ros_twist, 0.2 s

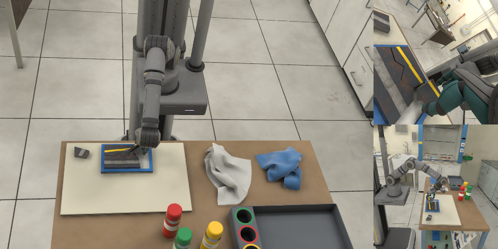R 419 -100 61, -5 14 -99, -98 -21 1, 29, tips 13 11 105, 12 69 105, 5 37 53. Base. Camera 1385 -203 1302, -65 17 -75, 10 99 13

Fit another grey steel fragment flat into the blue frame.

twist: {linear: {x: -0.001, y: -0.001, z: -0.046}, angular: {x: 0.00, y: 0.00, z: 0.00}}
gripper: {position: 0.014}
thumb: {thumb_x: 0.000, thumb_y: 0.000, thumb_z: 0.000}
index: {index_x: 0.000, index_y: 0.000, index_z: 0.000}
middle: {middle_x: 0.000, middle_y: 0.000, middle_z: 0.000}
cmd_vel: {linear: {x: 0.000, y: 0.000}, angular: {z: 0.00}}
